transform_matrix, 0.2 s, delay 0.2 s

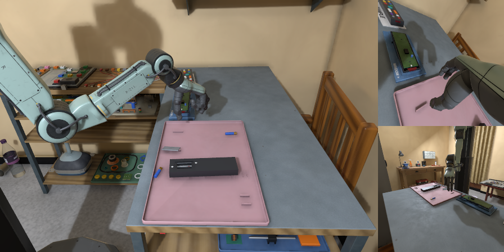R 614 204 881, -1 3 -100, 93 37 1, 75, tips 20 10 149, 31 104 150, 8 103 150, -13 49 79. Camera 433 -659 1359, 17 84 -52, 98 -22 -3
matrix: -0.372 0.928 -0.006 0.614 0.928 0.372 0.035 0.204 0.034 0.007 -0.999 0.881; gripper: 0.075; thumb: 0.020 0.010 0.149; index: 0.031 0.104 0.150; middle: 0.008 0.103 0.150; ring: -0.013 0.049 0.079

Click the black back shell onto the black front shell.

matrix: -0.701 0.714 -0.012 0.608 0.713 0.701 0.019 0.104 0.022 0.005 -1.000 0.881; gripper: 0.078; thumb: 0.020 0.007 0.149; middle: 0.008 0.105 0.149; ring: -0.013 0.049 0.080
